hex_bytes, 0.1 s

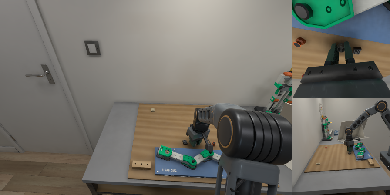R 259 593 443, 0 100 0, -95 0 -32, 19. Base. Camera 622, 0 57 82, 100 0 0

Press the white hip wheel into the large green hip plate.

7FE8067748008017F2FFB800800800
